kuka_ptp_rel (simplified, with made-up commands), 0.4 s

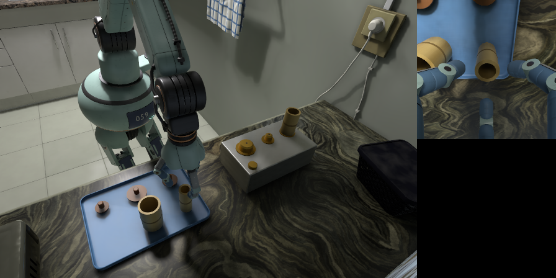R joints 21 36 84 3 55 -64, 519 -206 964, -1 1 -100, 76 65 0, 54, tips 0 -35 146, 30 18 146, -31 17 146. Torso joints 290. Camera 806 -469 1453, -47 58 -67, 75 66 3

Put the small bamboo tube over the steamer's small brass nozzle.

PTP_REL {A1 -0.01, A2 1.04, A3 0.25, A4 0.06, A5 -1.25, A6 -0.08}
GRIP(48.7)
SET_thumb({thumb_x 0.0, thumb_y 3.8, thumb_z 0.0})
SET_index({index_x -3.3, index_y -2.6, index_z 0.0})
SET_middle({middle_x 4.0, middle_y -2.1, middle_z 0.1})
